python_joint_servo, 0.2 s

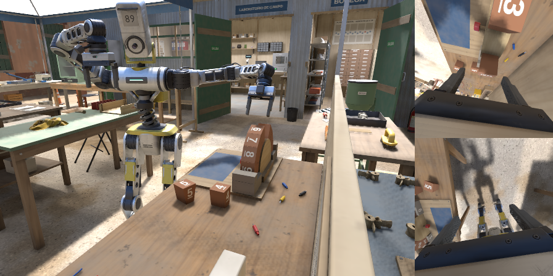R joints 124 8 -96 74 -57 98 -114, 427 8 409, 0 0 -100, 0 -100 0, 110. L joints 84 127 -80 93 -61 73 -51, 225 617 271, 53 -14 -84, 25 97 0, 82. Torso joints 460. Base. Camera 1370 623 507, -94 -19 -30, -20 98 -1
right.servo_j([2.165, 0.141, -1.682, 1.290, -0.999, 1.713, -1.985])
right.gripper.move(0.110)
left.servo_j([1.460, 2.223, -1.402, 1.630, -1.059, 1.267, -0.890])
left.gripper.move(0.082)
torso.move(0.460)
base.move(0.000, 0.000, 0.000)

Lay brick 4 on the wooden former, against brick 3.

right.servo_j([2.166, 0.139, -1.681, 1.286, -0.997, 1.715, -1.986])
left.servo_j([1.401, 2.082, -1.372, 1.676, -1.146, 1.201, -0.718])
torso.move(0.459)
